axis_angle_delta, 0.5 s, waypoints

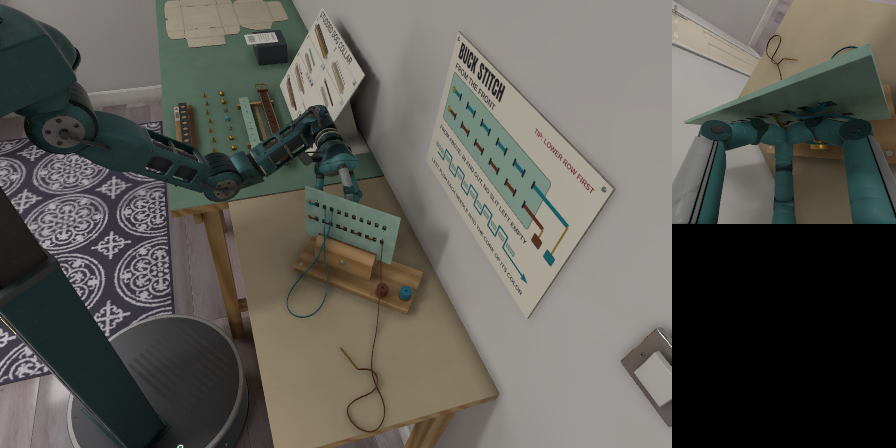R 394 -389 165, -52 -63 -58, 29 51 -81, 1, tips 0 -7 137, 10 6 137, -7 4 137. Base. Camera -194 -753 889, 56 37 -74, 59 -81 4

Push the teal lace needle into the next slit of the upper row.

position: -0.2 -0.1 -0.1; rotation: -0.20 0.98 0.00 2.9; gripper: 0.0; thumb: 0.0 0.9 -0.8; index: -1.6 -0.9 -1.1; middle: 1.3 -0.7 -1.1
base: 0.0 0.0 0.1
